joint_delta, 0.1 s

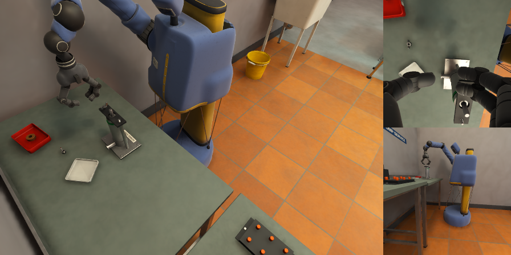R joints 143 9 -112 106 -61 47 0, 601 118 1045, -1 -1 -100, -99 -15 2, 35, tips 0 -32 159, 15 26 160, -15 26 160. Torso joints 451. Base. Camera 689 932 1697, -42 -50 -76, -79 61 4

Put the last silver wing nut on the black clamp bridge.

R478485463459505480465494t500504500i500498500m500498500 B500500500
